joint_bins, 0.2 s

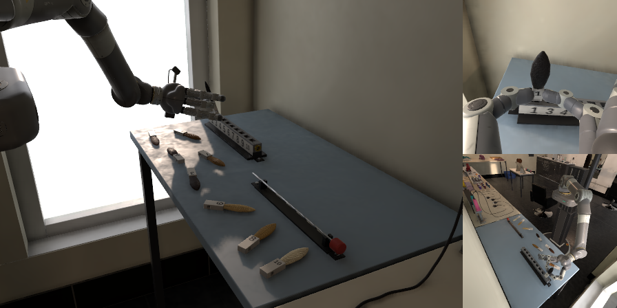R joints -54 82 -4 62 98 -70 65, 726 461 83, 95 -17 -26, -14 -98 16, 12, tips 0 -22 158, 30 125 157, 0 14 160, -30 123 159. Torso joints 890. Camera 130 -786 500, 43 81 -40, 88 -48 -2

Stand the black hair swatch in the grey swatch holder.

128 129 128 127 128 128 128 0 128 128 128 128 128 128 128 128 128 128 128 128 128
